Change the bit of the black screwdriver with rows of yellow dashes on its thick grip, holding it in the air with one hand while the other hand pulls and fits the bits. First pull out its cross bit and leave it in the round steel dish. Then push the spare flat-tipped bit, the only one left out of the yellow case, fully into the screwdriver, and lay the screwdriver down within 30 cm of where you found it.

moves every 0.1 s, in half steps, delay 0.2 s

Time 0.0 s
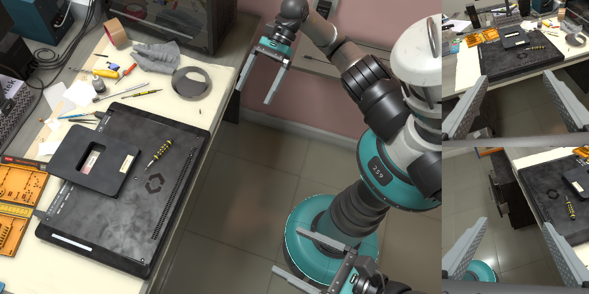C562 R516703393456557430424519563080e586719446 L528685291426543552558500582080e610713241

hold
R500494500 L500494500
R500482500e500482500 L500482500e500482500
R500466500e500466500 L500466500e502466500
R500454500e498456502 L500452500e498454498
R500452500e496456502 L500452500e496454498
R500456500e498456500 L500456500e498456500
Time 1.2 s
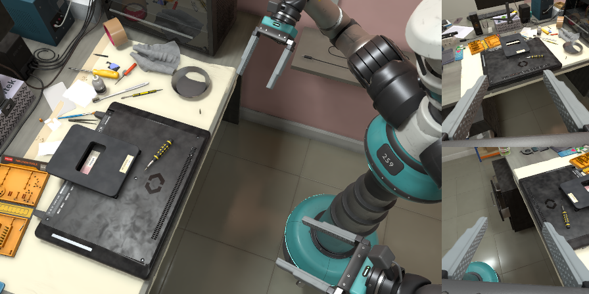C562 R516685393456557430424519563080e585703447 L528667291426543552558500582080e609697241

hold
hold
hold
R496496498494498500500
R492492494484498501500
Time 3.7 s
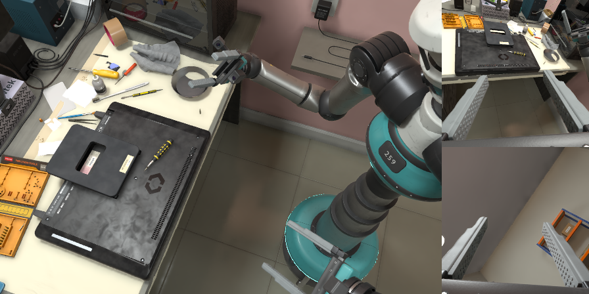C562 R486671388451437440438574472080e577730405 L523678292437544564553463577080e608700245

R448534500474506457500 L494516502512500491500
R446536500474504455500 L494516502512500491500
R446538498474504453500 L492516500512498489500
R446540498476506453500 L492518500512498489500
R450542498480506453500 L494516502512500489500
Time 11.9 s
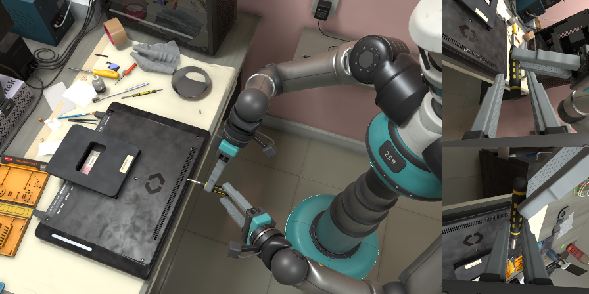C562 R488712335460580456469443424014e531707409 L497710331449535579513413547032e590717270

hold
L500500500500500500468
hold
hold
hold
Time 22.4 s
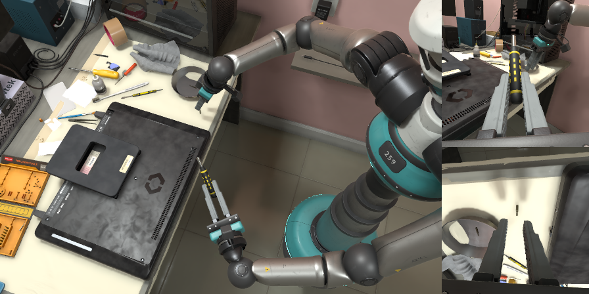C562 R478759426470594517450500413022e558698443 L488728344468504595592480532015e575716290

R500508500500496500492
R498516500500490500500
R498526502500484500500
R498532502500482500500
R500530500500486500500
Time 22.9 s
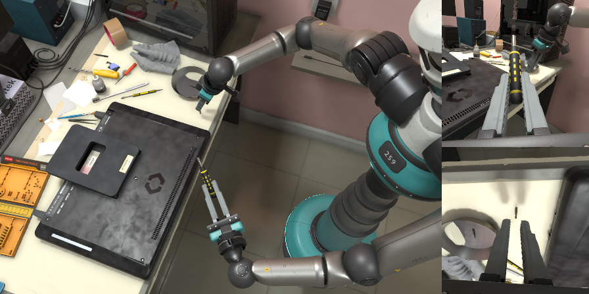C562 R478762426469594516455500411014e558699443 L488728344468504595592480532015e575716290

R500524500500492500500
R498516500
R498510500500498500486
hold
hold
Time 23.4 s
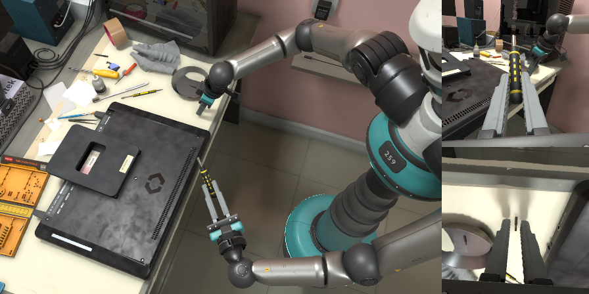C562 R477768426468594513463500407014e559700442 L488728344468504595592480532015e575716290

R500500500
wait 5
R500496500
R500490500
R500476500
R500462498
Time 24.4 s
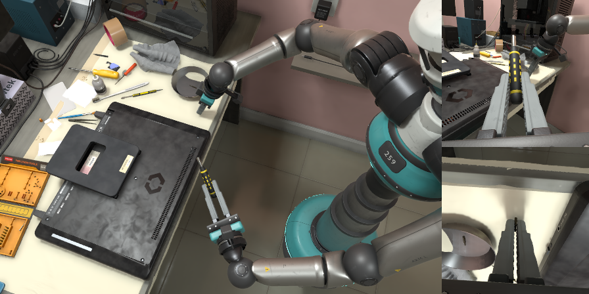C562 R477768426468594513463500407003e559700442 L488728344468504595592480532015e575716290

R500446494496498500500
R499434484492496498500
R498426466484490497500
R500426444476484495500
R499426426468478493500
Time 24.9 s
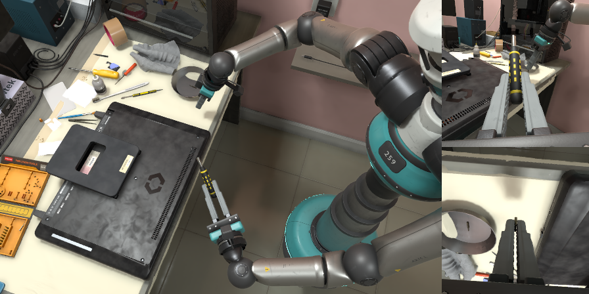C562 R477756424468594509465497406003e559695445 L488728344468504595592480532015e575716290

R498428414462476492500
R496426410458474492500
R498426410458474494500
R500426410460474494500
R500426410460472492500
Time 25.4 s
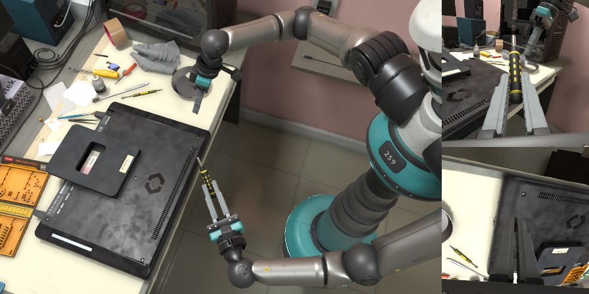C562 R476736405475593475483470406003e553692445 L488728344468504595592480532015e575716290

R498424410458472492500
R500422412458474494500
R502430418462476494500
R505442424468480493500
R507464436476486495500
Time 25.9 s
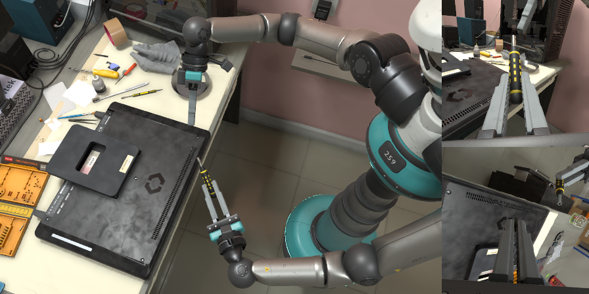C562 R475718383489579440500440420003e542691439 L488728344467504595592480533015e575716290

R512488449484492499500
R514508463492496500500
R513518471
R509518482
R507512488
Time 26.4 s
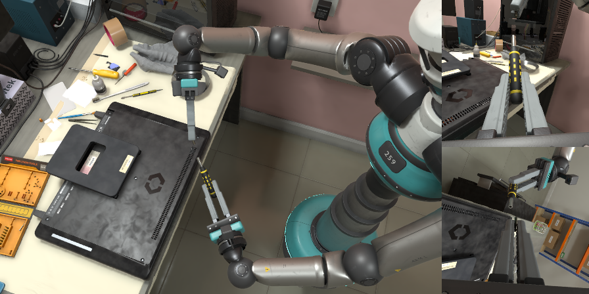C562 R478708364501563422509423437003e537695431 L488728344468504595592480532015e575716290

hold
hold
hold
R498502502498500498500
R498504500496502496500
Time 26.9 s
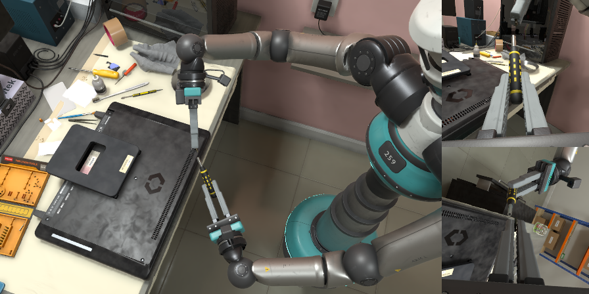C562 R479711361501563422509423437003e538697431 L488728344468504595592480532015e575716290

R498508500492504494500
R498512500490504492500
R496512500490504492500
R496512500490506492500
R498510500490506492500
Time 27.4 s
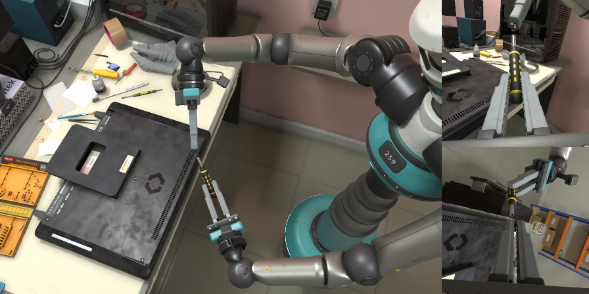C562 R479713361502558419504419442003e539699430 L488728344468504595592480532015e575716290

R502510498490504494500
R502506498494502496500
R502504496496500498500
hold
hold
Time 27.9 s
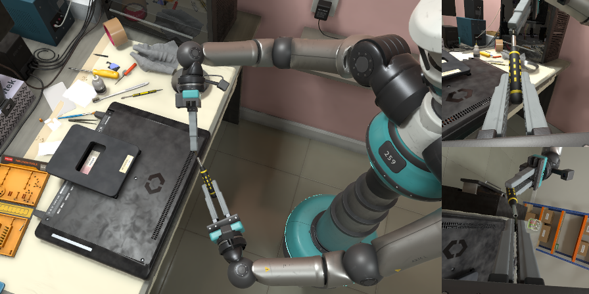C562 R478715361502551414497414449003e541702429 L488728344468504595592480532015e575716290

hold
R502502498
R504502494
R504502494
R502502496
hold
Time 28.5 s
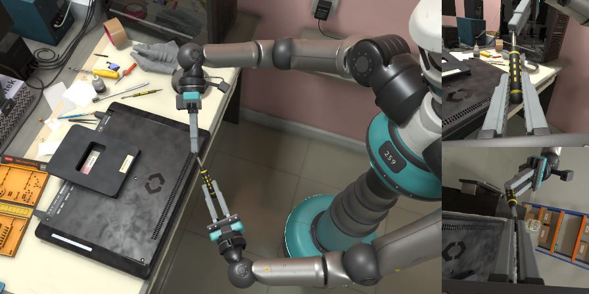C562 R479716360502550414498414450003e541703429 L488728344468504595592480532015e575716290

R500504500
hold
hold
R500502502
hold
R500502500502500500500
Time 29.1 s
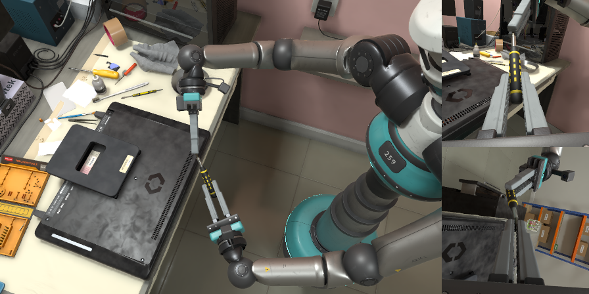C562 R479717360502550414498414450003e541703429 L488728344468504595592480532015e575716290

R500500498504500502500
R502500498508498504500
R502500498514498505500
R502500496516496505500
R502500496516496505500
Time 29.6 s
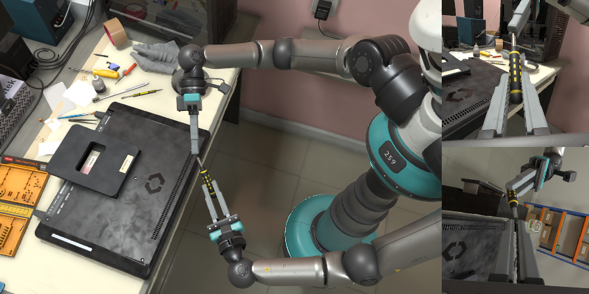C562 R479717360502553415499415447003e541703429 L488728344468504595593480532015e575716290

R500498498
hold
hold
R502502496502500500500
R504506492
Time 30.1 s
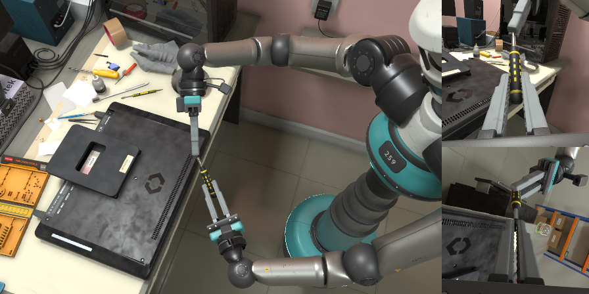C562 R479717359502562421503421438003e539700429 L488728344468504595593480532015e575716290

R506508490502498502500
R506508490
R506508490502500500500
R508508490502500500500
hold
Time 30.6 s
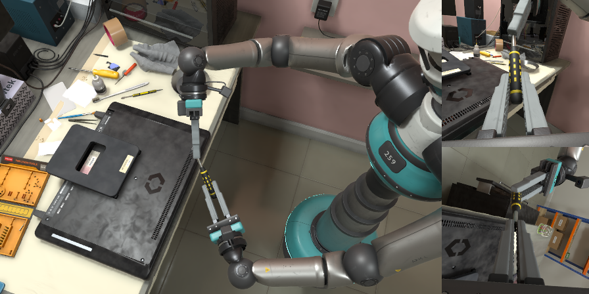C562 R480718357502563422504422437003e539700429 L488729344468504595592480533015e575716290

hold
R502502500
R500498502500498498513
R498498502
hold
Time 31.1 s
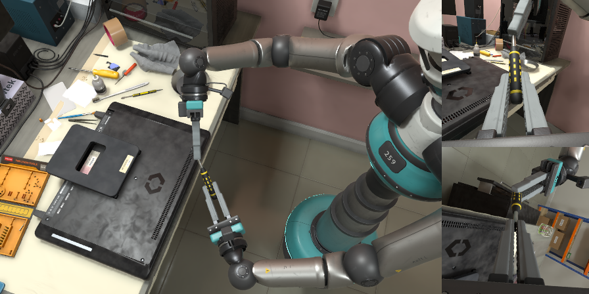C562 R480718357501564423504423436003e539701429 L488729343468504595592480533015e575716290

hold
hold
R500498500
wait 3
R500504498498510508500
R502506496499520516500
R504508494499530524500
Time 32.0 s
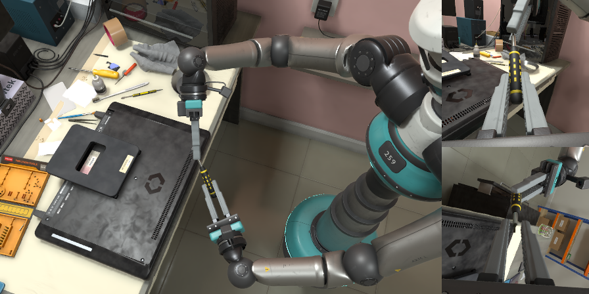C562 R480718357502564423504423436016e538700429 L488728344468504595592480532015e575716290

R502508490497538530500
R504508490497540532500
R504506494497538532500
R502504496497532528500
R500502496497524520484
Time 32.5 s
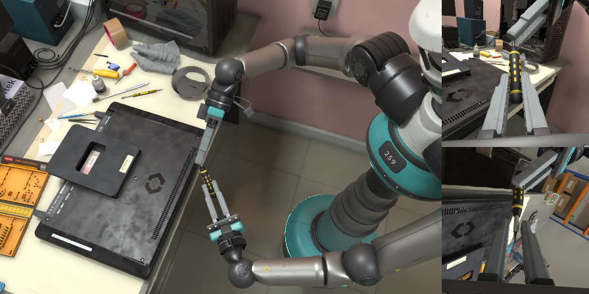C562 R481720355461558428504423436016e554706435 L488728344468503595593480532015e575716290

R500500498498514510500
hold
hold
hold
hold
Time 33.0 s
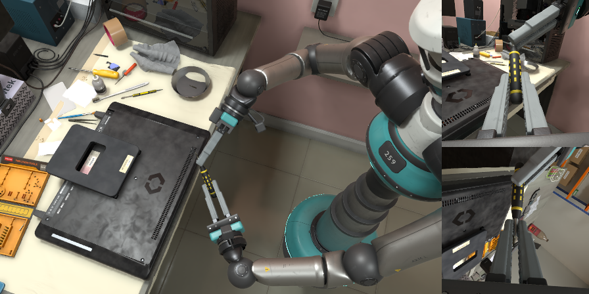C562 R481720354444551435504423437007e565713433 L488728344468503595593480532015e575716290

hold
hold
L500500500500500500521
hold
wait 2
L500500498
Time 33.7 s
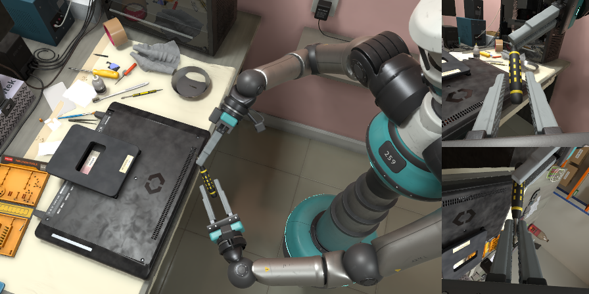C562 R481720354445551435504423436007e564713433 L488728344468503595592480532033e575716290

L502500492
L505500484
R498496504 L511498469
R494492510500502500500 L516500457
R489494521498506494500 L518500453
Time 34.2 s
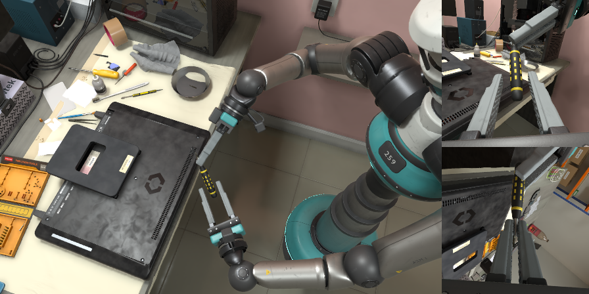C562 R481720354445551434504423436007e564713433 L489728342468503595593480532036e575716289

R483498529495510488500 L518498455
R477508533493518478500 L515498467
R474516535491524468500 L509500480
R474524537488528462500 L504500490
R474528541486530463500
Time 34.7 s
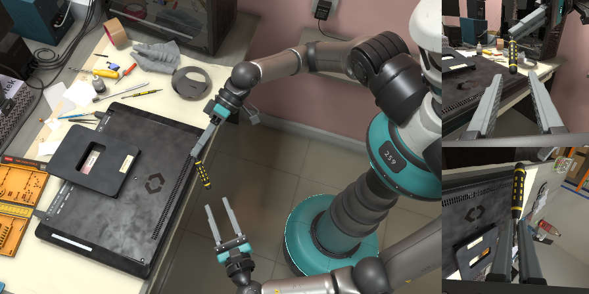C562 R477720361444555438488421440007e563712434 L492728331468503595592480532036e579716283

R476530539486532461500
R474530537488532460500
R474530537488532460500
R476530539488532460500
R476528539486530461500
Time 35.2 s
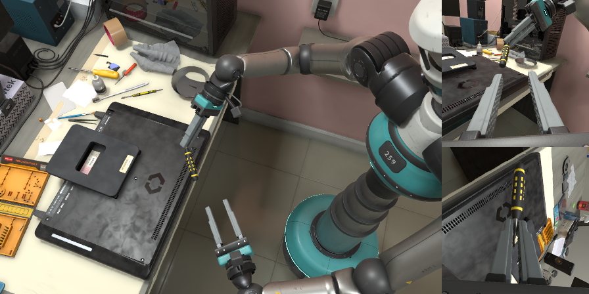C562 R470728372450567445445426461007e559712432 L493728330468503595592480532036e579716282

R474528537486530461500
R476528537488532460500
R476528537488532460500
R476528537488530462500
R476528537488530462500
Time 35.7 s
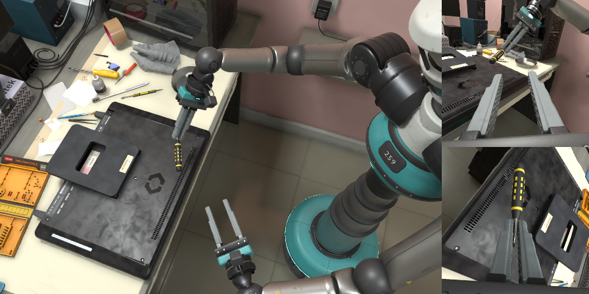C562 R464735382460575448416447488007e551710429 L493728330468503595592480532036e579716282

R478528535486532461500
R477526533486530463500
R477530533488528464500
R479532529491524468500
R485540521495518478500
